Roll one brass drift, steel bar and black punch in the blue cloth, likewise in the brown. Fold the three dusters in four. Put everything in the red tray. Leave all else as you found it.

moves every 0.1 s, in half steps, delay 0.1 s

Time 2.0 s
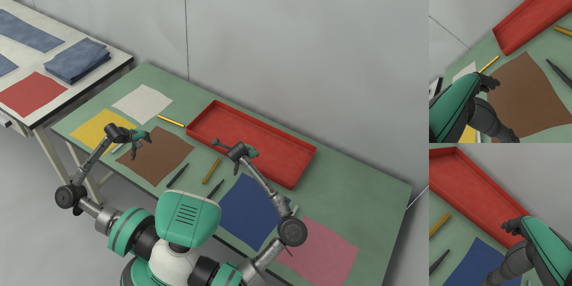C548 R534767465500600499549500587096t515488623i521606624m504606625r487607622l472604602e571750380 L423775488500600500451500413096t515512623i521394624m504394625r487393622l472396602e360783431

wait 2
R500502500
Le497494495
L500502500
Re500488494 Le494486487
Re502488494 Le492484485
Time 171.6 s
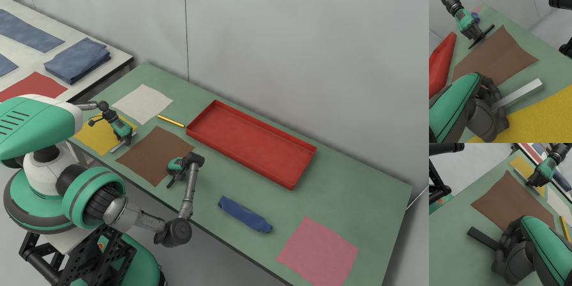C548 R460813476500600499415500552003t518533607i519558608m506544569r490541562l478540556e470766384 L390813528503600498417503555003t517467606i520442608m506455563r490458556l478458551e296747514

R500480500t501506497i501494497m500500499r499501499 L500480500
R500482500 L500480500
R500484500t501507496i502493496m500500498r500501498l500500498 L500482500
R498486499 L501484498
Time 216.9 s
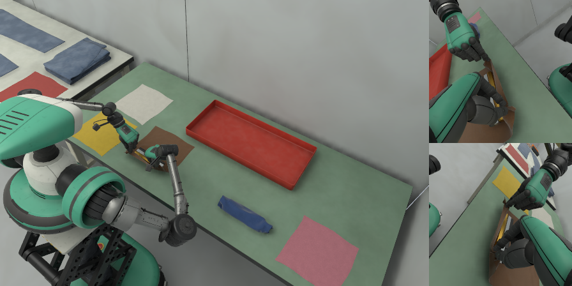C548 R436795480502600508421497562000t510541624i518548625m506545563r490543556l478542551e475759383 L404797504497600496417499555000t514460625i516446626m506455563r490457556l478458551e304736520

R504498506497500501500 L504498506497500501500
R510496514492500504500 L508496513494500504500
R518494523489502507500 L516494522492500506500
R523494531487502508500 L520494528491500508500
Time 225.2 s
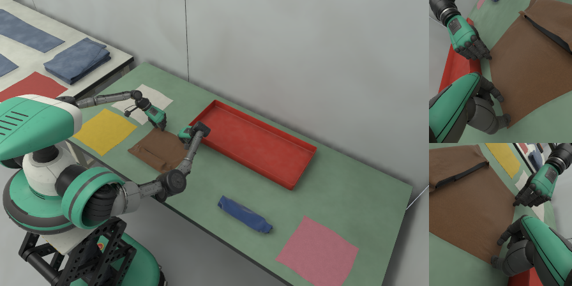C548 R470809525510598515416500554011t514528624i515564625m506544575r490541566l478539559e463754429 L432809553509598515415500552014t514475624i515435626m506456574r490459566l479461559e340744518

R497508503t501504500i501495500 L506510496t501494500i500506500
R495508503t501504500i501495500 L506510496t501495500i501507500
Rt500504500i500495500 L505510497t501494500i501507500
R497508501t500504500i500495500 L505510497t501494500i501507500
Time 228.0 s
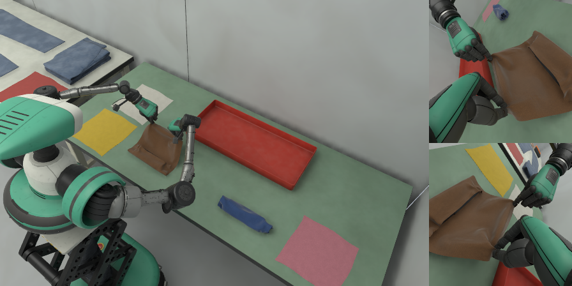C548 R461785515513597519416501554000t515539625i517552626m506545563r490543556l478542551e472753415 L426784541513597519414501552000t513462625i517450625m506455562r490457556l478458551e322734523

R471470461505500497500t503528487i505472486 L471470461503502497500
R468478457503500497500t503524490i505476489 L468476457503500497500t505475490i505522489
R467478455503500497500t503527488i505474487 L467478455503500497500t504477492i504521491
R465482452t503523491i505477490 L464480450503500497500
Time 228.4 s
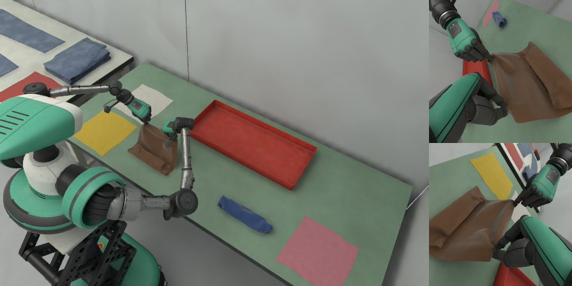C548 R455779507515596522416501553000t515539625i516552626m506545563r490543556l478542551e475754407 L420778533516596522415502552000t512462625i517450625m506455562r490457556l478458551e313730523

R466484451503500499500 L465484448504500499500t505474490i505525488
R466490451503500497500t503526488i505473487 L464490450504500499500t504477491i504521490
R466496451505500497500t503524490i505475489e510496453 L464496450503500497500t505474489i505524488
R465502452505500497500t503526488i505473487e508496450 L464504452503500497500t504477491i504521490
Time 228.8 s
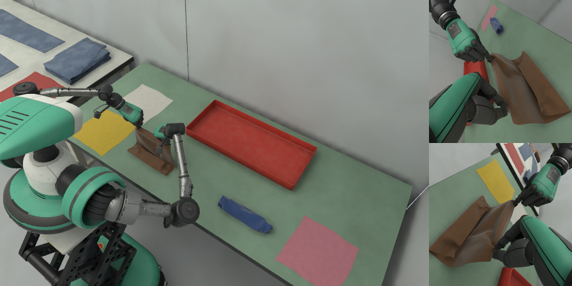C548 R448776497517595525416501554000t515539625i517552626m506545562r490543556l478542551e477754398 L413775523517595525415501552000t513461625i517450625m506455562r490457556l478458551e304729521

R465512452505500497500t502521492i504479491 L464510450506500496500
R465520452506500496500 L466518451506500496500t505476491i505523489
R467526453506500496500 L465526452505500497500t504478492i504522490
R469528456506500496500 L467530455505500497500
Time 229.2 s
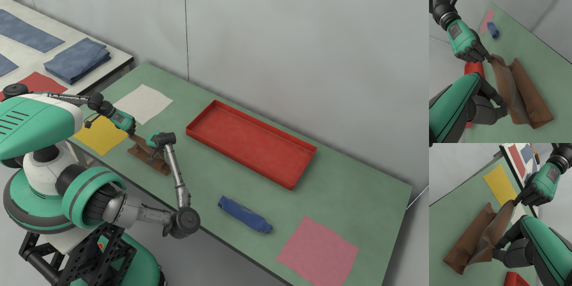C548 R441779488520594529416501554000t515539625i516552626m506545562r490543556l478542551e478754388 L406777513520594529415502552000t512461625i517449625m506455562r490457556l478458551e295728518

R472530459503500497500 L470532458506500496500
R473534461503498497500 L472534459506500496500
R472540463506498496500 L473538461505500497500
R474544466506500496500 L474544464505500497500
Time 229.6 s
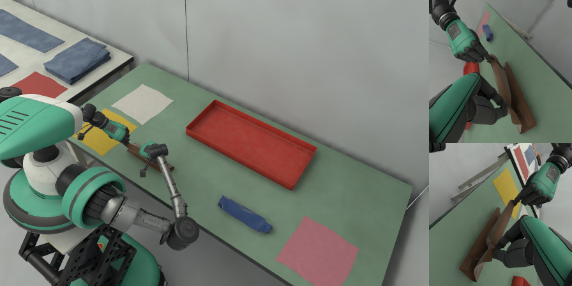C548 R436785480522592532416501554000t515539625i516552626m506545562r490543556l478542551e478754378 L400784504523592533415502552000t513461625i517449625m506455562r490457556l478458551e288730514

R477548467506500496500 L477548467504500495500
R482550473 L480550472504500495500
R484550478503500497500 L484550478503500497500e492510493
R487546483503500497500 L489548484505500497500
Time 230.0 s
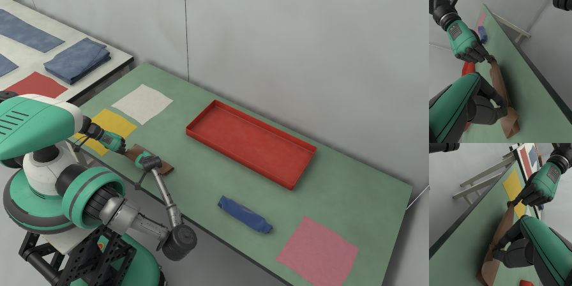C548 R431795474524590536416502554000t515539625i516552626m506545562r490543556l478542551e476754370 L396794498525590536415503553000t513461625i517449625m506455562r490457556l478458551e284733511

R490544486503500497500 L491544489
R495538490503500499500 L492540491
R496534492503500499500 L494534492501500498500
R497526495 L497526495
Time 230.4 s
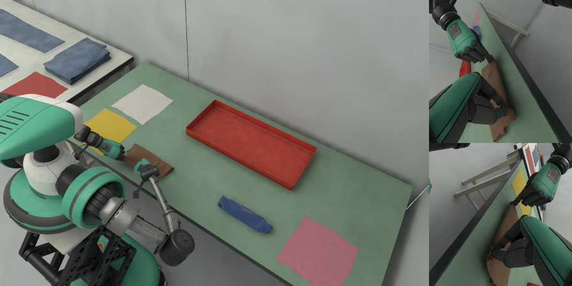C548 R430803471526589538416502554000t515539625i516552626m506545562r490543556l478542551e474755366 L394803496526589537415503553000t513461625i517449625m506455562r490457556l478458551e283735510

R497522497 L499520497
R498512499 L498514499502500501500
R500506500
hold
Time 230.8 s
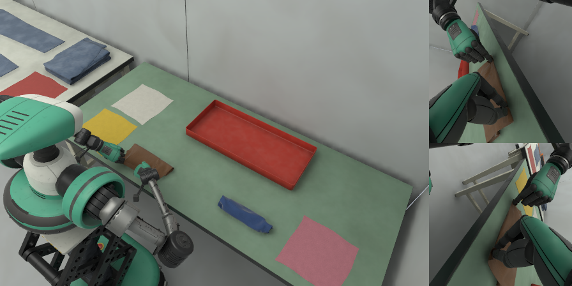C548 R429807471526589538416502554000t515539625i516552626m506545562r490543556l478542551e473756365 L393807495527588538415503553000t513461625i517449625m506455562r490457556l478458551e284737510

hold
hold
R501500496t503520492i504480491 L496498499t504479492i503520491m500500501
R503500492t502509496i502490496m500499504r499499502l501499502 L494500500t503489496i501509496m500501504r500501502l501501502
R503500491t501494499i500507499m500498507r500498506l501498506 L489500501t503505499i499492500m500501509r500502506l501501503
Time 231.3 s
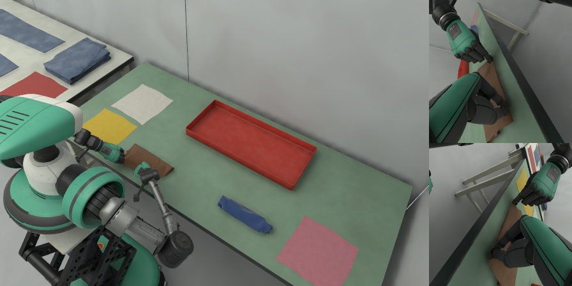C548 R429807470526589538416502554000t514540625i516553626m506545563r490543556l478542551e473756365 L393807495527588538415503553000t513461625i517449626m506455563r490457556l478458551e283737510

R505500491t501485500i499515500m500499507r500497509l501497506 L489502501t503514500i498483500m500499508r500502509l500501505
R505500491t500484500i498517499m500500505l500499506 L489500501t503516500i498482500m500500506l500501504
R503500492t500490500i499511500r500499504 L491500501t501511500m500501504r500500504
Rm500500502r500500502l500500502 L494500500t500504500i500496500r500500502l500500502
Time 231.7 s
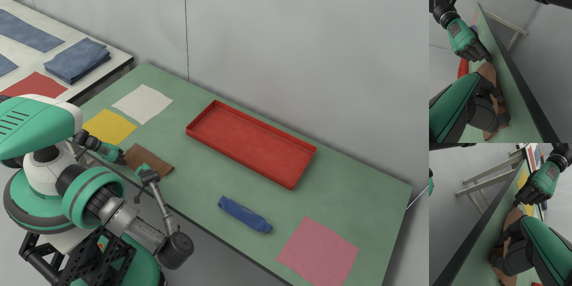C548 R430807468526589538416502554015t515526624i515568625m506544571r490540565l479539558e473754363 L391807495527588538415503553016t515475625i515432626m506456573r490460565l478460556e282736509

Rm500500502
Ri500499500m500500502 Lt500499500i500501500l500500502
Rm500500502 Ll501500501
Rt500501500
Rt500505499i500496499m499500500r500500499l500500499 Ll501501501
Rt501510498i501491498m500500497r500500497l501500497
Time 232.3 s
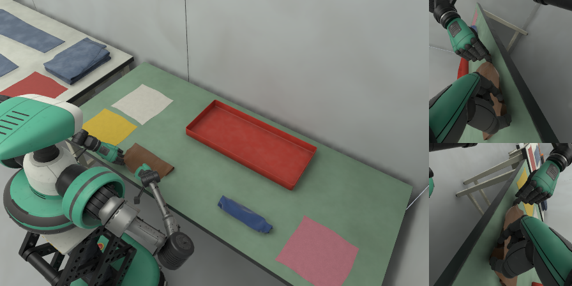C548 R430807468526589538416502554016t515525624i515569625m506543574r490540566l479539559e474753363 L390807495527588538415503553017t516476625i515431626m506457574r490460566l478460559e281736508

hold
Rt500504499i500496499m500500497r500500497l501501497
Rt499500501i499500501m500500497r500500497
Rt499497501i499502501m500500497r500500497l500500498
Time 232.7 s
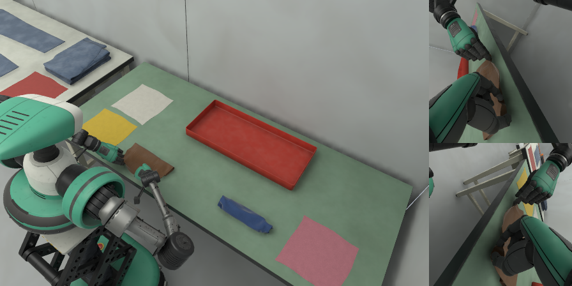C548 R430807468526589538416502554004t516533622i516561623m506543570r490540562l479540556e474753363 L390807495527588538415503553017t516476625i515431626m506457574r490460566l479461559e281736508

Rm500500497r500501498l500501498
Rt500499501m500500499l500501500
Rm500500501r500501501l500500501
Rt500500501i500501501m500500503r500500502l500499502
Rm500500503r500500502l500499502
Rt500499500i500501500r499500502 Lt500503500i500497500
R501498498t500494500i500505500m500500502r500500502l500500502 L498498499t500509500i500492500
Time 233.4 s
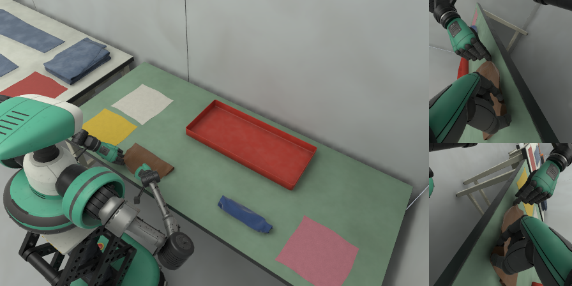C548 R430807468526589538416502554008t515530624i516564625m507543570r490541562l479539556e474753363 L391807495527588538415503553017t516476625i515431626m506457574r490460566l479461559e281736508

R499498496t500485500i499514500m500500502r500500502 L497498497t500514500i500487500
R497498495t500481500i499518500m500500502r500500502l500500502 L496498494t500512500i500489500
R496498492t500485500i500514500m500500502r500500502 L496498494i500493500
R494496492t500492500m500500502 L494496494
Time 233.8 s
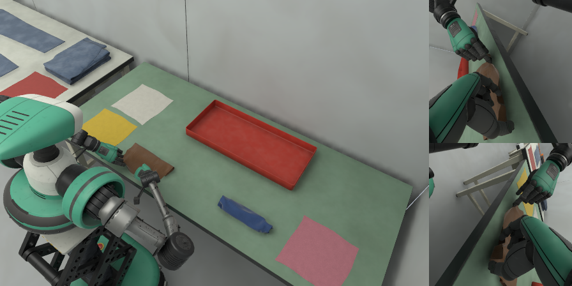C548 R430807467526589538416502554032t515514624i515580625m507543573r490541565l478539559e474753362 L390807495527588538415503553037t515489625i515417626m506457574r490460566l479461559e280736508

R495494490l501500501 L492494493
R496494492 L492492493
R498492493 L494492494
R499488496499502502500 L495490496498498499500
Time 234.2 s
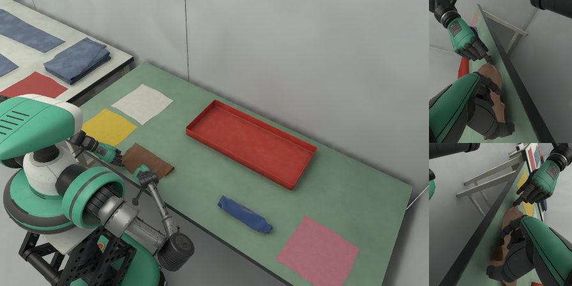C548 R429806466526589538416502554040t515509624i515584625m507543574r490541566l479539560e474752361 L388806493527588538415503553039t515491625i515416626m506457574r490460566l479461559e279735507

R503486497499504504500 L496488501496496501500
R504484499496506505500 L496484505493494502500
R506480500494508506500 L498482506490494503500
R510478501493508508500 L499480508490494503500
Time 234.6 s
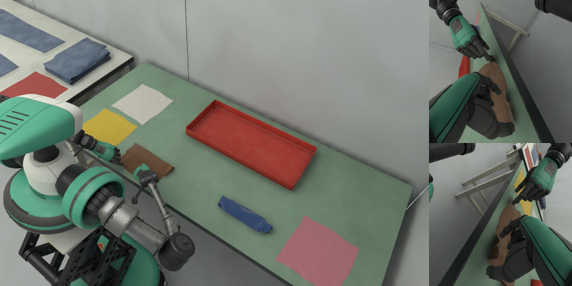C548 R430803465525590536417500556040t515509624i515584625m507543574r490541566l479539560e475750360 L388803494525590536414504550039t515491625i515416626m506457574r490460566l479461559e278733507

R512478502493508508500 L499478508490494503500
R512478502493508508500 L501478509489492502500
R510478501493510508500 L503478510489492502500
R511480506494516511500 L505482510489488502500
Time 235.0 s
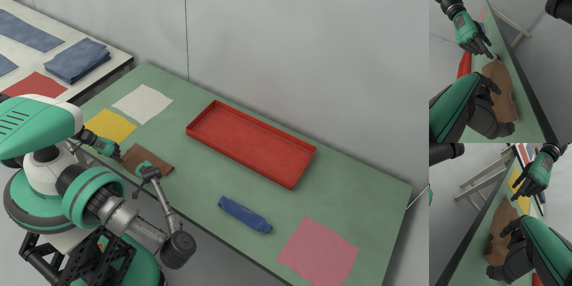C548 R432799465522593530421499561040t515509624i515584625m507543574r490541566l479539560e476748361 L388799495522593530411506545039t515491625i515416626m506457574r490460566l479461559e277731507

R512482508494522511500 L505484510488482504500
R514484513496528513500 L508484515486474504500
R516484516496532513500 L512482521485470501500
R519484519496534513500 L515484524485470501500
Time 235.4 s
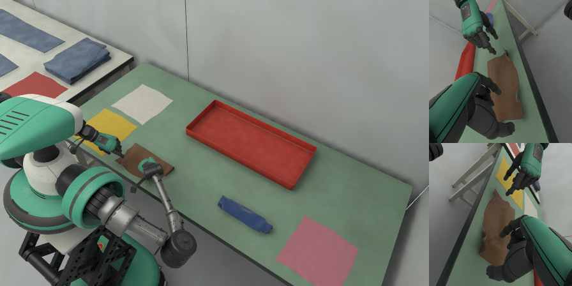C548 R434796467518596523432495573040t515509624i515584625m507543574r490541566l479539560e476748362 L389796498516596524405507532039t515491625i515416626m506457574r490460566l479461559e278731508

R520484523494534513500 L516486527487470502500
R521486526496534513500 L517486531487468502500
R521488526495536515500 L517488531487468502500
R521490526496536513500 L517488531487470502500
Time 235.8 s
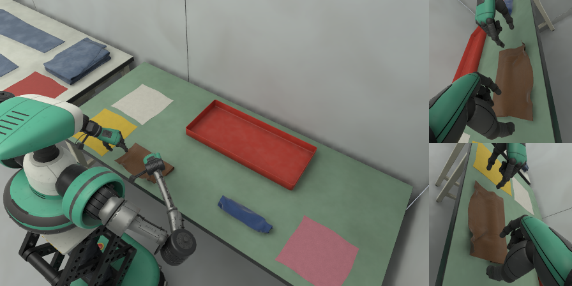C548 R438793471513598515453493588040t515509624i515584625m507543574r490541566l479539560e476751365 L392793503510598517401509509039t515491625i515416626m506457574r490460566l479461559e280732509

R519492525494534513500 L518492529487470502500
R517492525496534511500 L516494529487468502500
R516496522496536511500 L515498524489468501500e520504511
R512498521497538508500 L514498522491466501500
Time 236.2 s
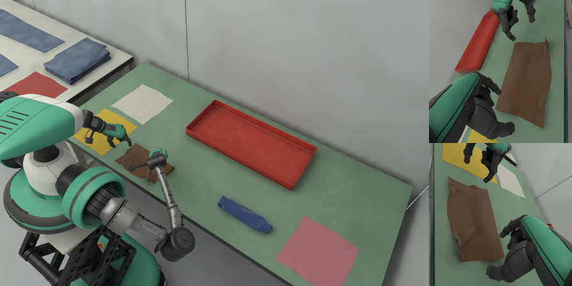C548 R442791476507599509476493597040t515509624i515584625m507543574r490541566l479539560e474757369 L395791509506599509401507486039t515491625i515416626m506457574r490460566l479461559e284733512

R513500519496538505500 L514498520496464501500
R511502518497538503500 L514500520496464501500
R513500519499538504500 L515500518496464501500
R511500518499540504500 L518502517495464503500
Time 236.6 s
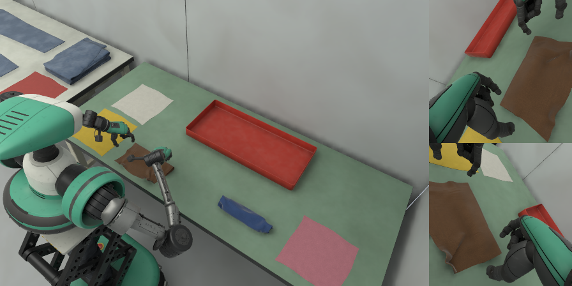C548 R444792480504600505503495600040t515509624i515584625m507543574r490541566l479539560e471762375 L398791513504600506408506462039t515491625i515416626m506457574r490460566l479461559e289735514

R511502518496538505500 L516502516495464503500
R509504518496536505500 L516502514495466503500
R509504516497534503500 L516504514496468501500
R508504513499532502500 L515504511497472501500
